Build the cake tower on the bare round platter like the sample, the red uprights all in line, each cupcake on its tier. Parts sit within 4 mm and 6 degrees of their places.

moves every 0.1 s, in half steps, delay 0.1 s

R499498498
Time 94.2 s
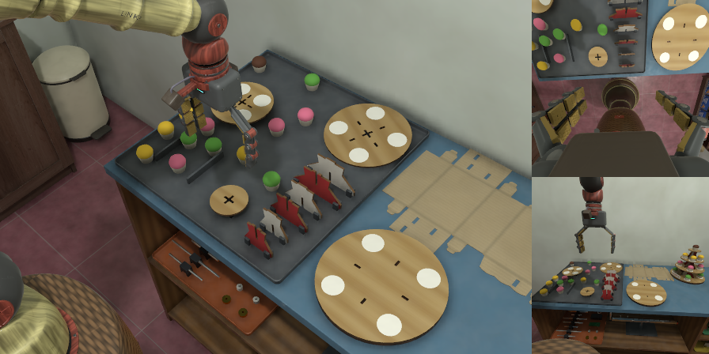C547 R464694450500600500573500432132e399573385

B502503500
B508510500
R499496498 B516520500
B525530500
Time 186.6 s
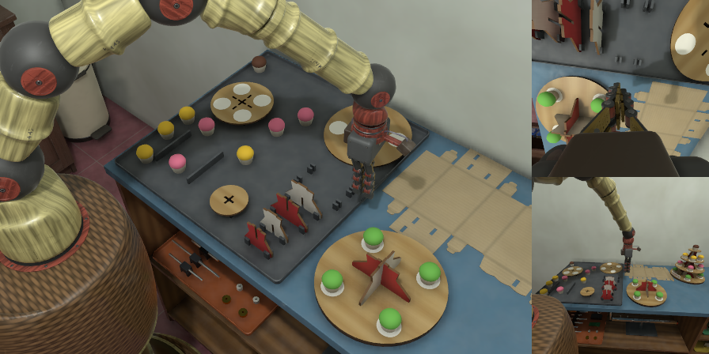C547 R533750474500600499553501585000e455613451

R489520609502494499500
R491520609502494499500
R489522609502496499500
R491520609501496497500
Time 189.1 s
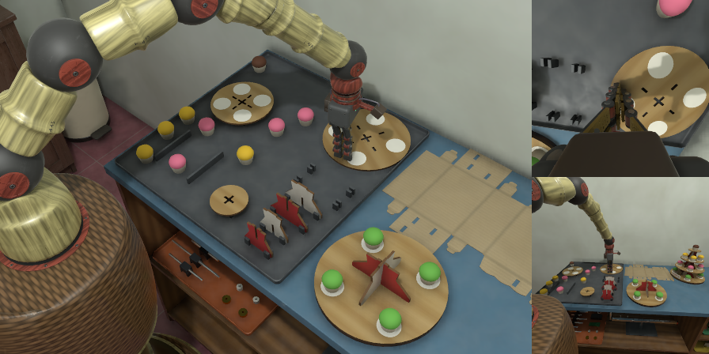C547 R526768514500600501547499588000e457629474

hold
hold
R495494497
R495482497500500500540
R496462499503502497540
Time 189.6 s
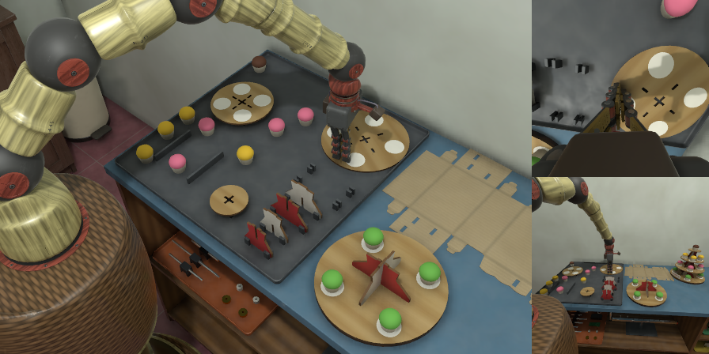C547 R525768513500600500547500588000e456627474

R497450499509506495540
R497458499512510492540
R497476499514512491540
R498490501513510494540
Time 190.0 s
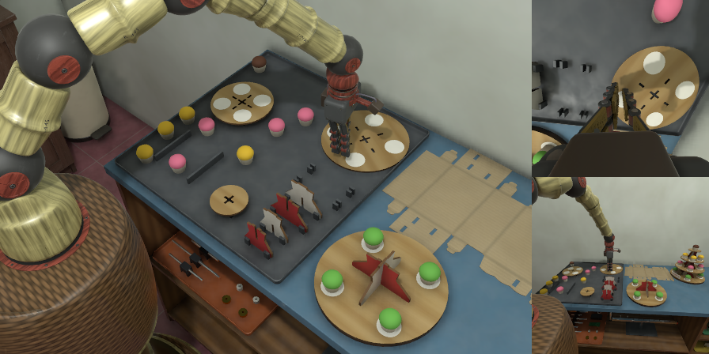C547 R525760513504600506551492585015e452620470

R500494500509508495540
R500496500506504498540
R498494501502500499533
hold
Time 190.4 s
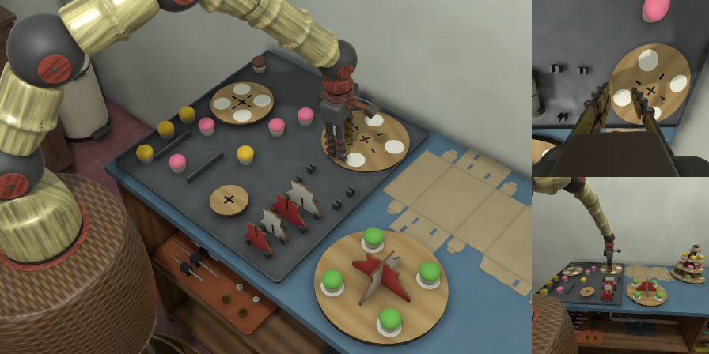C547 R525760513507599512555486582051e452619469

hold
hold
R498508501
R499520503
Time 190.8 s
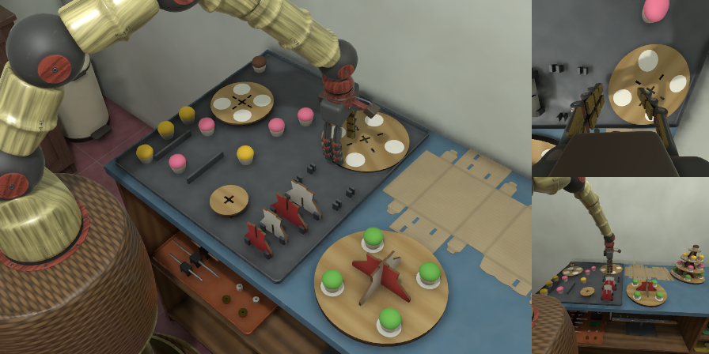C547 R525760514507599512555486583070e452619469

R499532504499502498500
R503534509
R507522515
R510506518
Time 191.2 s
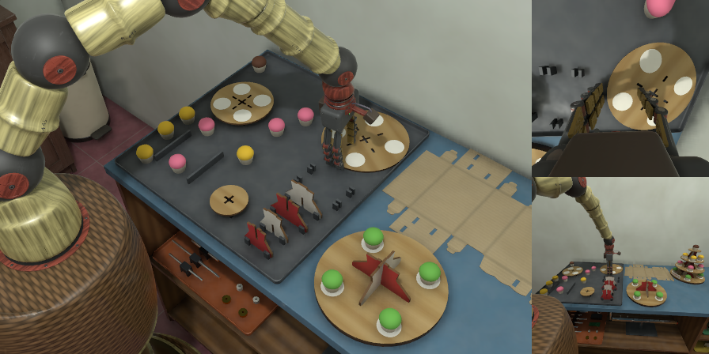C547 R526767515508599511555486582070e454624471

R510496516
R504496511
hold
hold
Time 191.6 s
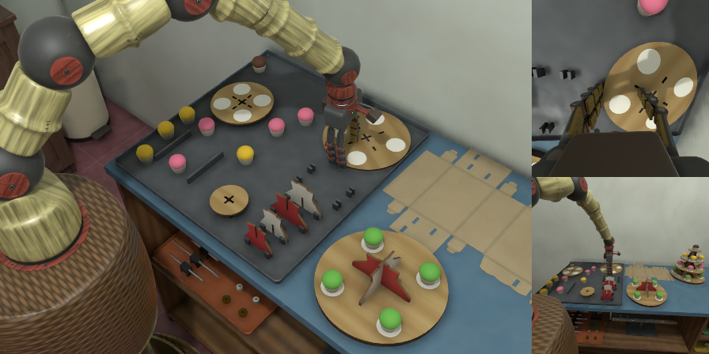C547 R528767518508599511555487582071e455626472

hold
R499496498
R497496497
R494498496
R494498494
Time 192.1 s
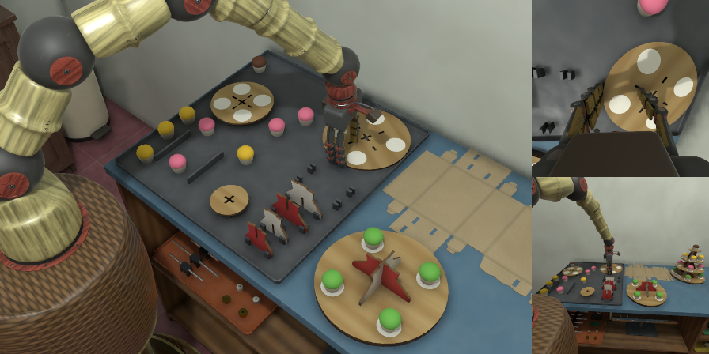C547 R528767517508599511555486582070e455625472

hold
R496498499
R499498503
hold
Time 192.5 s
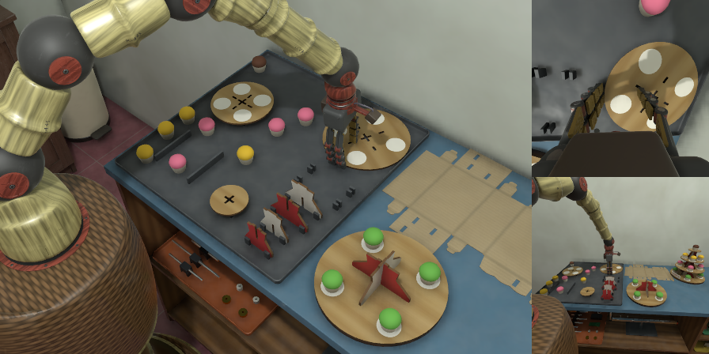C547 R527767517508599511555486582070e455625472

R499496504
R502496506
R502494506499500498500
R501492504499500496500
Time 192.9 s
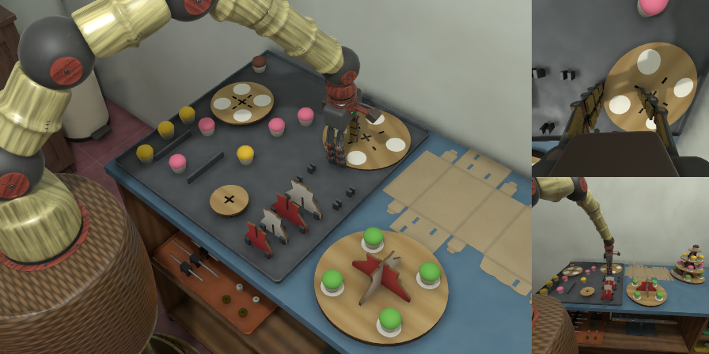C547 R528767518508599511555487582071e455626472

R499490504497500492500
R500486506497500491500
R500482506494502487500
R500480506493502485500
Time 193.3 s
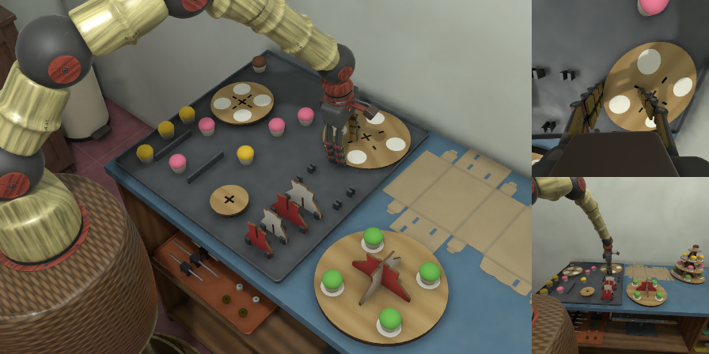C547 R528766518513599508555486582071e453624474

R497480505490502484500
R500476506490502484500
R500476506492502484500
R503472508492502484500
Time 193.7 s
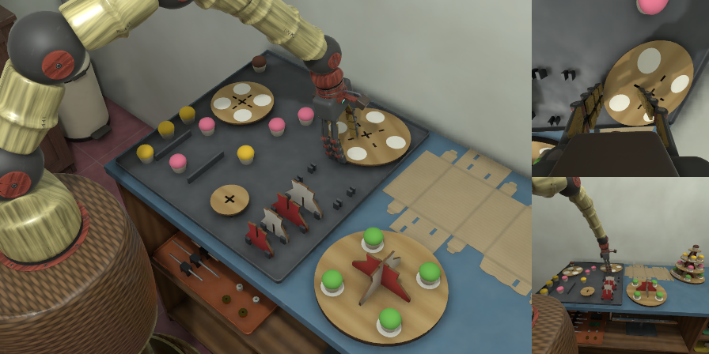C547 R527763519523597501555486582071e448621476

R503472508493504485500
R503468509494504487500
R504470507494506489500
R507468508494510489500
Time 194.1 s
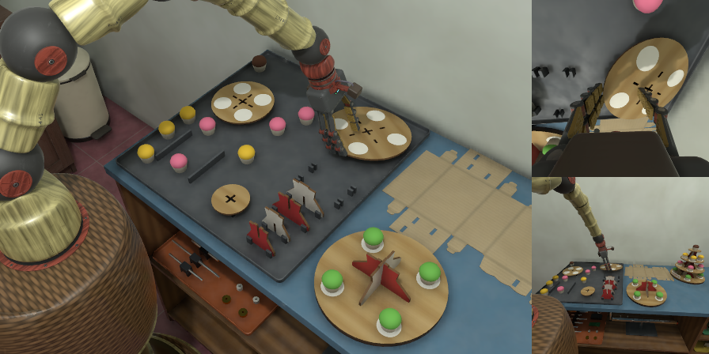C547 R528758520531595495557486581071e444619478

R511466509497514491500
R513464508499514492500
R513466506498516494500
R513464506498516494500
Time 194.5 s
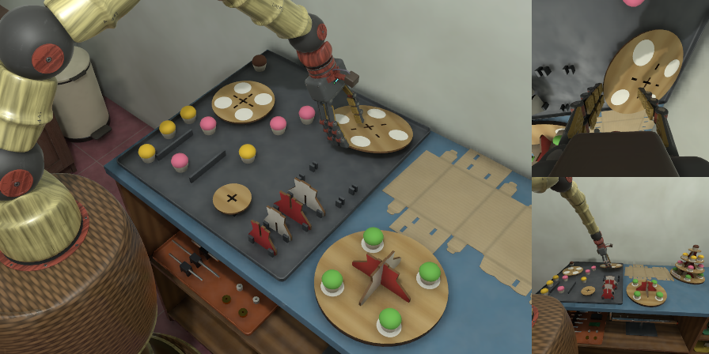C547 R530752521534593489564485575071e442618480

R513464508498516494500
R515466508497516492500
R513468508497514492500
R514468510497512492500
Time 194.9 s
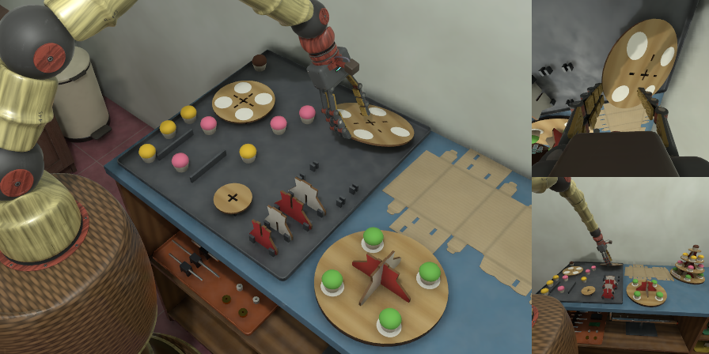C547 R532747522536592483571485568071e442618482

R511468509501508496500
R512468511504506499500
R513472508509502501500
R513474508510498505500
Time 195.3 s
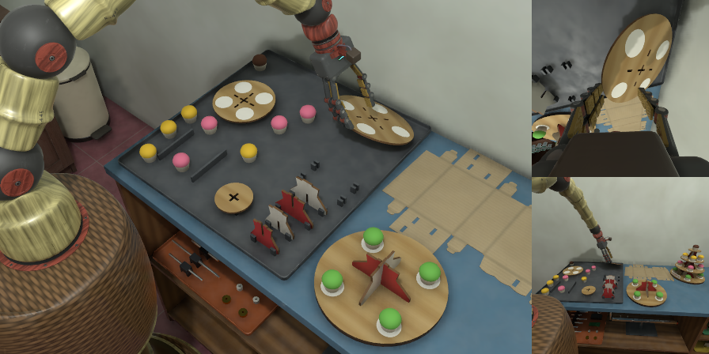C547 R534741524535592482574484565071e442617482

R511476509513496508500
R512478511515496508500
R511482509516496509500
R511482509516496509500
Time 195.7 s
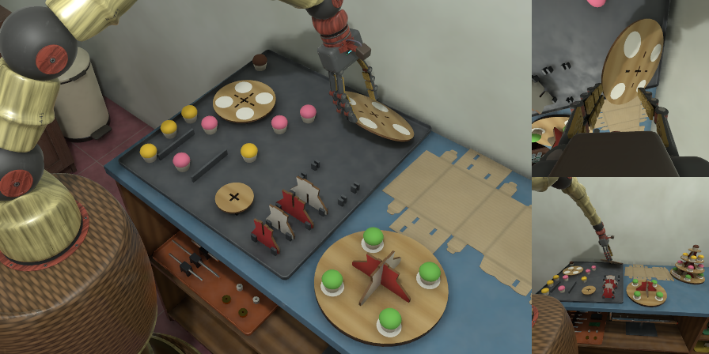C547 R536737526529595491574483566071e444615479

R511482507514496510500
R508484506513496508500
R506488506513496508500
R506490506513498506500
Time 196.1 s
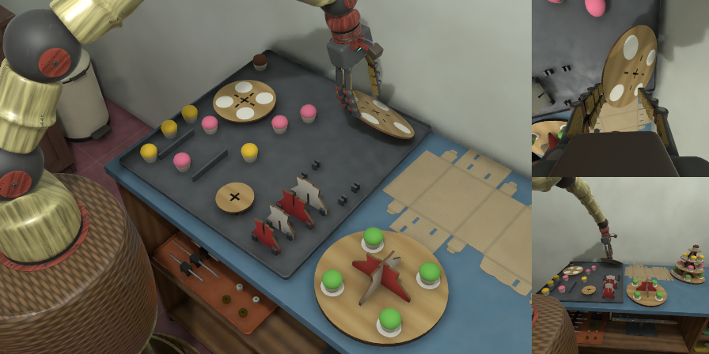C547 R538735527522598500573484566071e446615476

R506492504510498503500
R504494505507498502500
hold
hold
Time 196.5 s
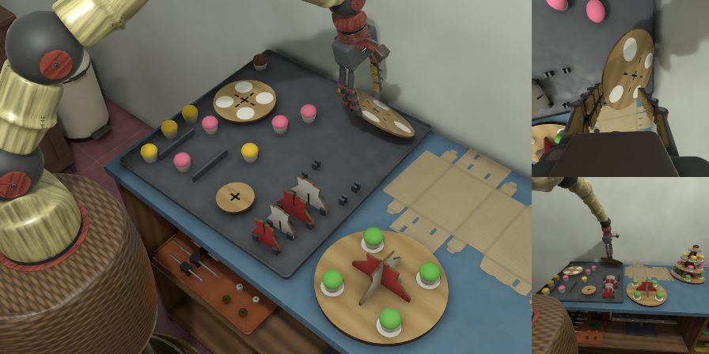C547 R539734527519598504573483566071e447615475

R501498502
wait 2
R498496501
R497494499
R497494499
R497494499499500498500
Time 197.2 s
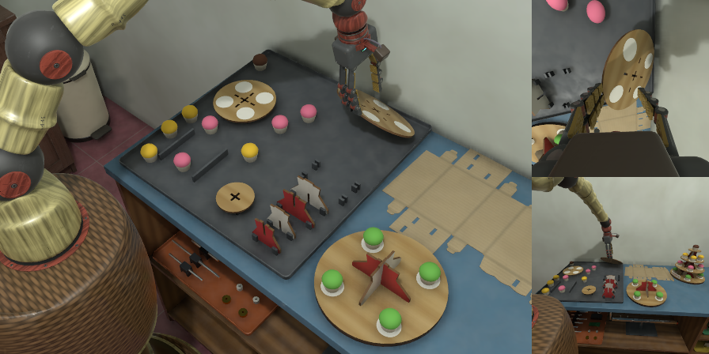C547 R539734527519598505573483566070e447614474

R497496497499502496500
R495498497496502495500
R492500496496502495500
R493498498494500496500
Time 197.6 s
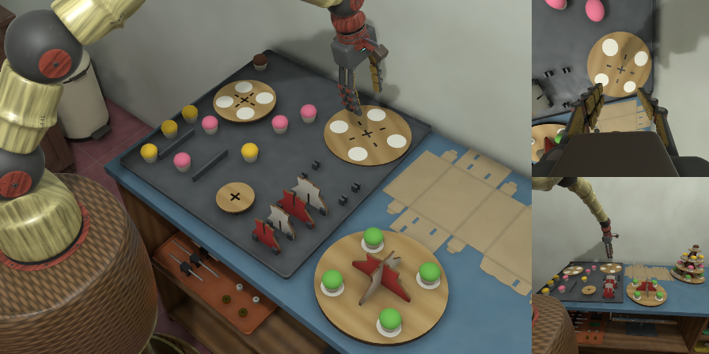C547 R538734527521598503573482566070e446614475

R495500497494502494500
R495502497494502494500
R492504494493502492500
R492502494491502492500
